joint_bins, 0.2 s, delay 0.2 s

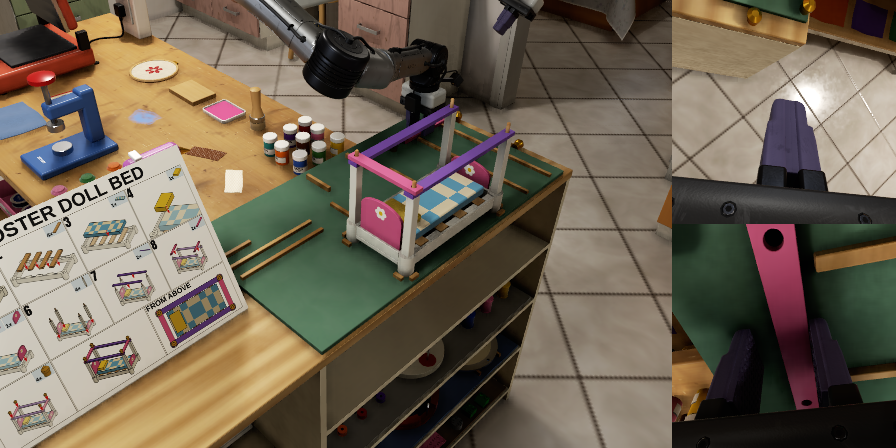R joints 70 -4 -110 97 67 -75 10, 315 128 24, 0 0 -100, 99 14 0, 36. L joints 84 97 -101 124 120 -67 -64, 299 384 202, -9 -60 -79, -97 -12 21, 0. Torso joints 411. Base. Camera 1293 -849 817, -63 46 -63, 59 81 1

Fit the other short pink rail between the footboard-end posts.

128 128 128 127 128 128 127 97 128 128 128 128 128 128 128 0 128 128 128 128
